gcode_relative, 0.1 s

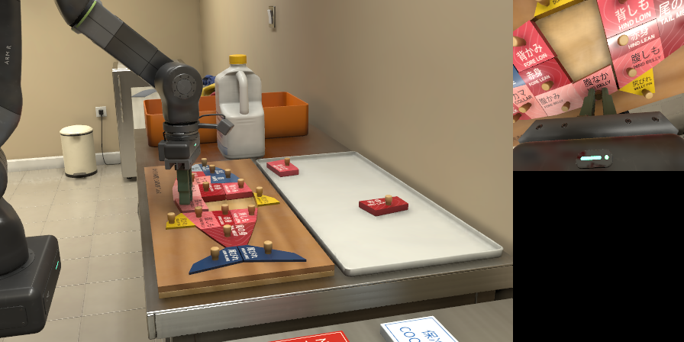R 439 12 45, 0 0 -100, -29 -96 0, 12. Base. Camera 372 -1033 417, 19 94 -30, 98 -20 -2

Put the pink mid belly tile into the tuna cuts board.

G91 G1 X0.2 Y0.3 Z-1.1 A0.0 B0.0 C0.0 S0.0
